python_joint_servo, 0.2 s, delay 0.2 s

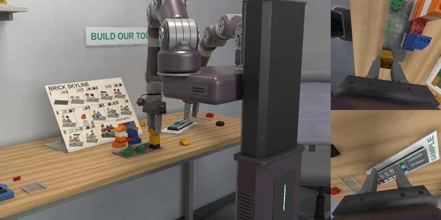R joints 26 77 15 46 8 33 -30, 568 -417 847, 18 0 -98, 3 100 0, 47. L joints -32 49 38 70 0 22 -59, 416 -33 864, 0 0 -100, 100 -1 0, 30. Torso joints 826. Base. Camera -775 1046 1261, 71 -68 -19, -69 -72 -1
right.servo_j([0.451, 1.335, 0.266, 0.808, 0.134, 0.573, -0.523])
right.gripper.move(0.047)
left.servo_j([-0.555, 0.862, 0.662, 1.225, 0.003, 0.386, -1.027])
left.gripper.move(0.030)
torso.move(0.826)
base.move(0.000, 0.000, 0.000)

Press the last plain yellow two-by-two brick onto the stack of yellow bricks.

right.servo_j([0.450, 1.343, 0.261, 0.801, 0.131, 0.579, -0.520])
left.servo_j([-0.554, 0.895, 0.661, 1.203, 0.004, 0.379, -1.028])
left.gripper.move(0.001)
